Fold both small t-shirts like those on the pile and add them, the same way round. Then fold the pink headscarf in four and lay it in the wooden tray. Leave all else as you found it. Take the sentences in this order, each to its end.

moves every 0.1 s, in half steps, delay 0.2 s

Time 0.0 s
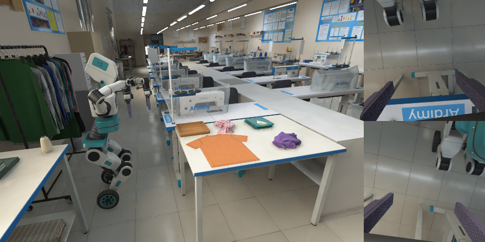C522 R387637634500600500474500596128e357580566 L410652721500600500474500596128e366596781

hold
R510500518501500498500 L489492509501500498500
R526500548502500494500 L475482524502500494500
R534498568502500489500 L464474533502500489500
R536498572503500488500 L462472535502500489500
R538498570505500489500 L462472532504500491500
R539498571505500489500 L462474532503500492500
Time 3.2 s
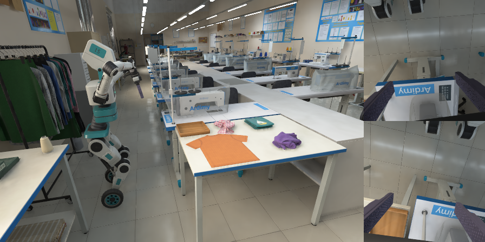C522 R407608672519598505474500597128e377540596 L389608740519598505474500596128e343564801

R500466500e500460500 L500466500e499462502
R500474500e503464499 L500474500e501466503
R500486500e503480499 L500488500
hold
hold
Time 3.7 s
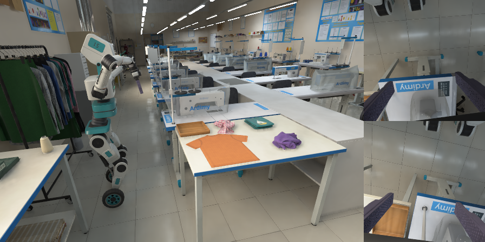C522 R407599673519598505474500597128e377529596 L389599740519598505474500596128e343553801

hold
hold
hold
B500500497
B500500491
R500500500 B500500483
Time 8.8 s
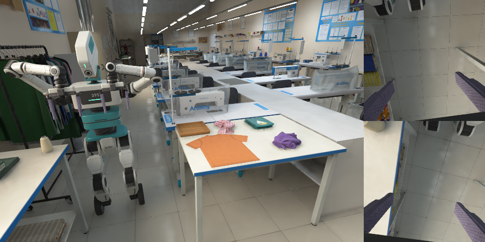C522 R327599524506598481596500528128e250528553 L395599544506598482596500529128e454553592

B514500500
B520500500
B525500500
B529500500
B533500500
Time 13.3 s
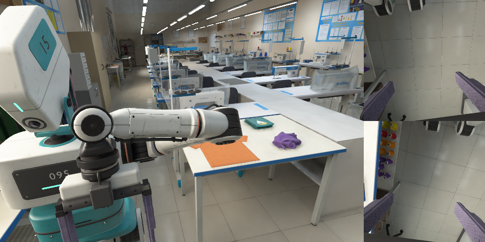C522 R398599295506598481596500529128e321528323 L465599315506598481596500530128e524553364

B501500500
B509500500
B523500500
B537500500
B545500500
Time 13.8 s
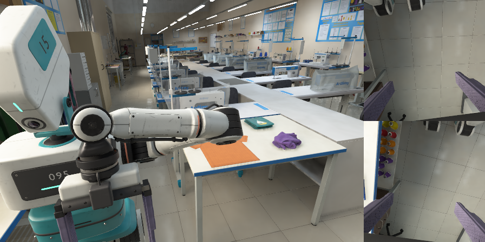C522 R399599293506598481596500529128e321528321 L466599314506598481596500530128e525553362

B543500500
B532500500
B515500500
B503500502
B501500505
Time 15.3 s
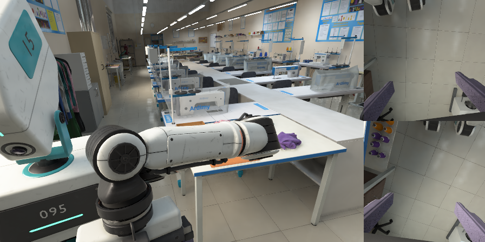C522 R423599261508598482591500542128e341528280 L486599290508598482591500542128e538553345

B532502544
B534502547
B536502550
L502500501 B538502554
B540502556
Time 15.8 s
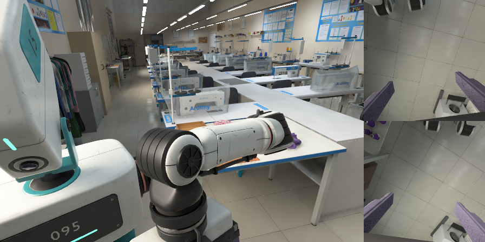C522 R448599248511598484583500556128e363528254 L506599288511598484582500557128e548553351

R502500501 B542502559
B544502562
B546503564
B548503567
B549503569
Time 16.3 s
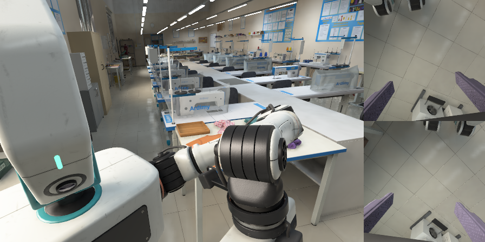C522 R485599239514598487568500574128e400528226 L532599290515598487568500574128e558553361

B551503571
B553504573
B554504576
B555504577
B556504578
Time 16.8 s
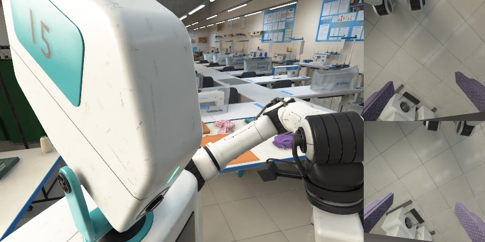C522 R531599238518598491545500589128e452528204 L562599301518598491545500589128e568553376

B557504580
B558504582
B559504583
B560505583
B561505584
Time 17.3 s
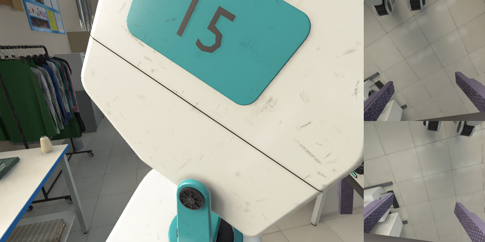C522 R580599253519598497516500599128e515528196 L591599322520598497516500599128e574553395

B561505585
B561505586
L499500502 B561505586
B561505586
B562505586
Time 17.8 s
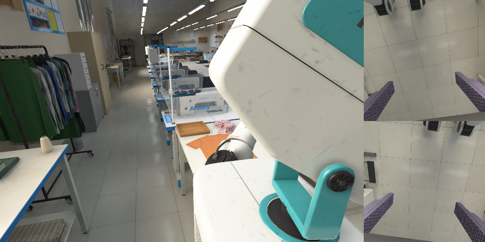C522 R621599281519598503486500599128e582528209 L611599350520598503486500599128e573553416

B562505586
B561504586
R499500502 B561504585
B560505585
B560505584
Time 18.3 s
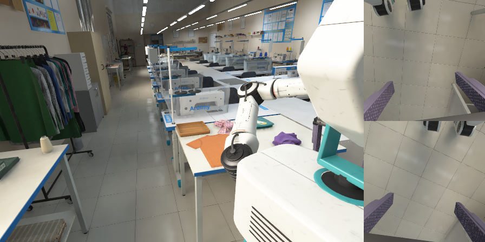C522 R658599329517598509452500588128e642528244 L624599391517598510451500587128e565553437

B559505583
B559504582
B558504580
B556504579
B555504577
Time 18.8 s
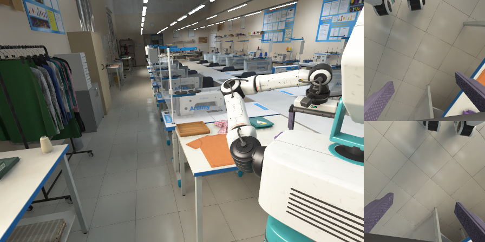C522 R673599376514598514429500570128e686528294 L623599424514598514428500570128e552553453

B554504576
B553504574
B551503572
B550503570
B548503567
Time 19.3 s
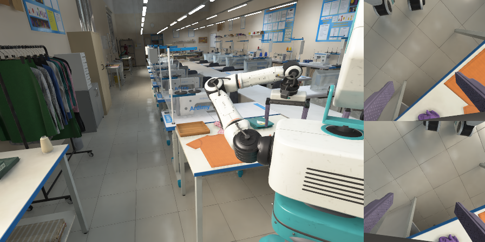C522 R674599430509598518410500543128e710528351 L610599460509598518410500543128e535553464

B547503565
B545502562
B543502560
L501500498 B540502557
B538502554
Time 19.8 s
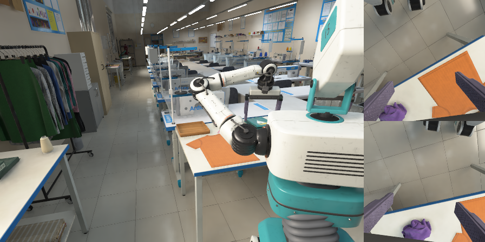C522 R662599470504598519402500519128e717528405 L593599484504598519402500519128e519553469

B537502551
R501500498 B535502548
B532501545
B529501542
B527501538
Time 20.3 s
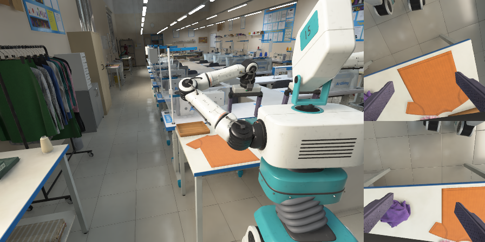C522 R645599500500598520400500499128e712528447 L576599499500598520400500499128e506553470

B525501534
B523500531
B520500528
B517500524
B515501521
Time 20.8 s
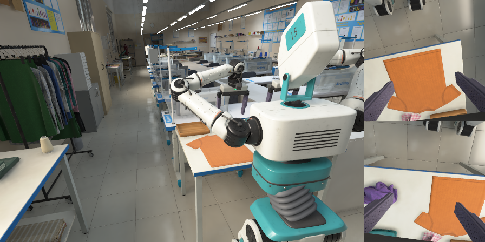C522 R631599517497598519401500486128e704528476 L562599507497598520401500485128e497553468

B512500517
R502500501 L502500501 B509500513
B507500509
B504500506
hold
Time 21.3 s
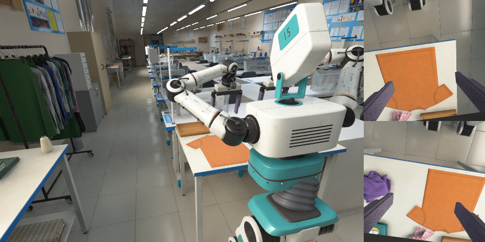C522 R624599525496598519402500479128e699528490 L555599510496598519402500479128e492553467

hold
hold
hold
hold
B505500500
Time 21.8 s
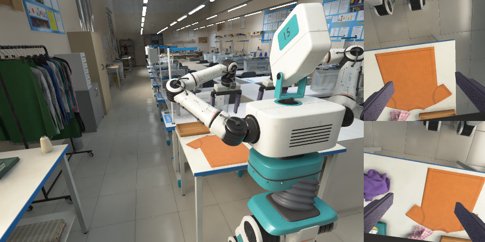C522 R623599526496598519402500478128e698528492 L555599510496598519402500478128e491553467

B516500499
B531500498
B544500497
B553500496
B556500496
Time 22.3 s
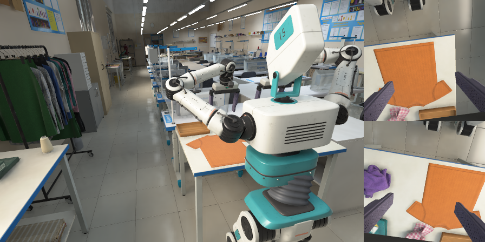C522 R621599534496598520402500479128e697528498 L553599519496598520402500479128e490553474

B553500496
B544499496
B532499497
B517500499
hold
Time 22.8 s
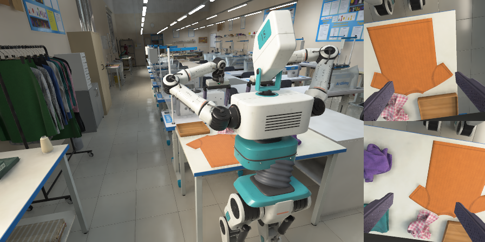C522 R617599562496598519402500480128e692528525 L548599548496598519402500480128e485553504

hold
hold
hold
hold
hold
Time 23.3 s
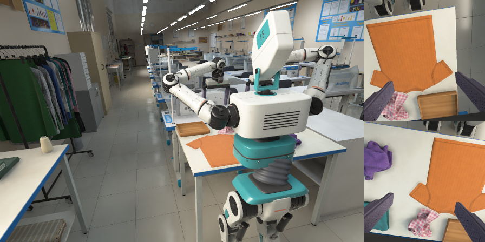C522 R617599564496598520402500480128e691528529 L548599550496598519402500480128e484553508

hold
hold
R505500503500502500500
R512498508502506501500
R518498512503508502500
R527498518504512501500e515498484
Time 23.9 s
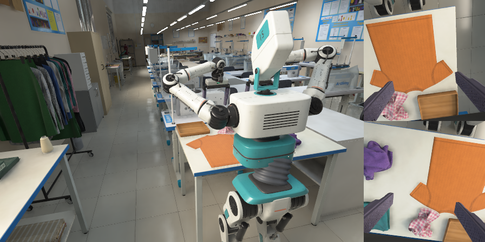C522 R617599565496598520402500482128e691528529 L548599550496598519402500480128e484553508

R533496522506516502500e520496477
R541494525507518504500e526500474
R550496526507520504500e531504470
R556496527507524504500e534508467
R562498526507526507500e538512465
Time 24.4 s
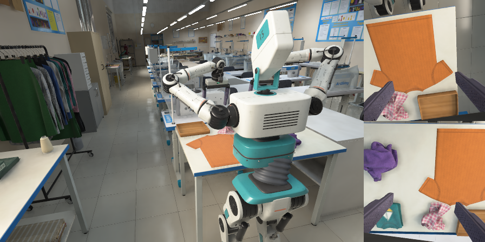C522 R626598570496597525400498496128e697529524 L548599550496598519402500480128e484552508

R567500525506528509500e543514461
R571502523508530510500e543518461
R572506521507532512500e545524460
R573514517506532513500e544528459
R571520513505530515500e544534459
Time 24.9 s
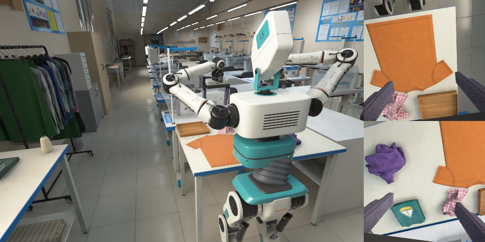C522 R645598577496595532403488522128e708533514 L548599550496598519402500480128e484553508

R564526509503528517500e544542462
R554532505501528520500e544548466
R545540501498528521500e540554471
R533546498497524522500e537560477
R519552496497520522500e535566483
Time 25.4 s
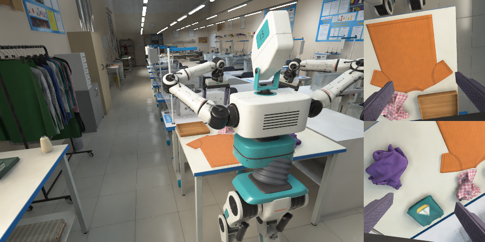C522 R662605580488592537417471547128e722544503 L548599550496598519402500480128e484553508

R505554496496518524500
R491558499495514523500e526570500
R482560502496508521500e519576510
R473562508495502518500e516578520
R468562515497498515500e508578532
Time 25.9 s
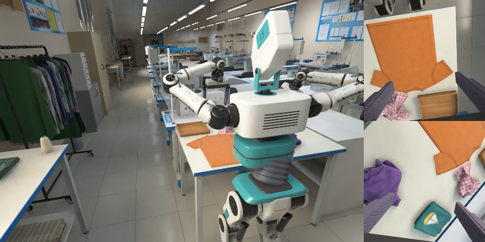C522 R664619580475590536433457560128e731564500 L548599550496598519402500480128e484553508

R465564520499494509500e502576540
R459564526499490504500
R457568529500486500500e486570558 Le502500501
R452570529503482495500e480556559
R446566527506480492500e474548562
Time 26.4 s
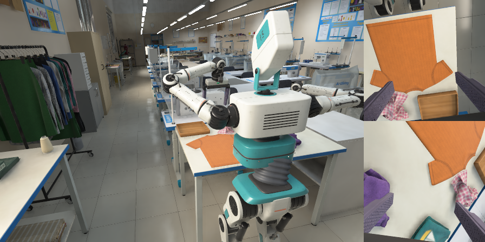C522 R654638585462587532436450558128e733585509 L548599550496598519402500480128e484553508

R443564525506478487500e465544568
R442560522508474484500e460534567
R442554519509474482500e460522565
R445550519510474481500e455514564
R447544518513474480500e453508560
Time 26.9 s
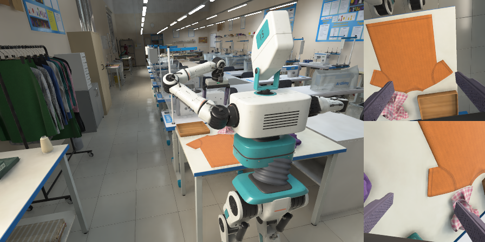C522 R638656592465589529419456539128e724599527 L548599550496598519402500480128e484552508

R453538517513472480500e455500554
R458532516514474478500e454494551
R465526517515476477500e455492547
R469520518515476477500e454486544
R473516518516478479500e459484537
